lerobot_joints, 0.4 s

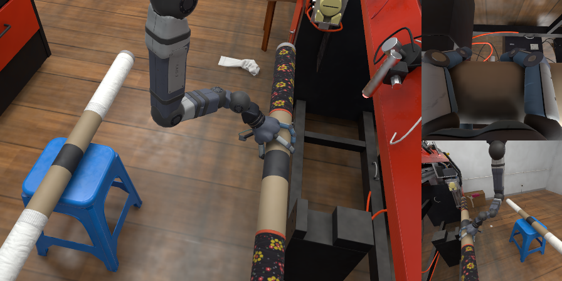R joints -52 -11 96 48 -41 -41, 345 123 670, 70 -1 -71, 50 72 48, 79, tips 0 -56 146, 37 -6 142, -8 39 142, -40 6 143. Torso joints 319. Base. Camera 208 -742 1658, -9 65 -76, 98 20 5
{"j1.pos": -51.7, "j2.pos": -11.3, "j3.pos": 95.6, "j4.pos": 48.4, "j5.pos": -41.5, "j6.pos": -40.9, "grip.pos": 53, "thumb_x.pos": 0.0, "thumb_y.pos": -56.2, "thumb_z.pos": 145.9, "index_x.pos": 36.8, "index_y.pos": -6.3, "index_z.pos": 142.5, "middle_x.pos": -8.3, "middle_y.pos": 38.8, "middle_z.pos": 142.2, "ring_x.pos": -39.8, "ring_y.pos": 5.7, "ring_z.pos": 142.9, "t1.pos": 318.7, "forward.pos": 0.0, "left.pos": 0.0, "turn_left.pos": 0.0}

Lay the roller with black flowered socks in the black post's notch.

{"j1.pos": -54.3, "j2.pos": -8.9, "j3.pos": 96.3, "j4.pos": 57.0, "j5.pos": -44.1, "j6.pos": -49.1, "grip.pos": 43, "thumb_x.pos": 0.0, "thumb_y.pos": -30.0, "thumb_z.pos": 142.6, "index_x.pos": 12.8, "index_y.pos": 18.7, "index_z.pos": 133.5, "middle_x.pos": 15.6, "middle_y.pos": 13.8, "middle_z.pos": 134.2, "ring_x.pos": -12.8, "ring_y.pos": -22.3, "ring_z.pos": 131.9, "t1.pos": 281.4, "forward.pos": -0.2, "left.pos": -0.1, "turn_left.pos": 0.0}
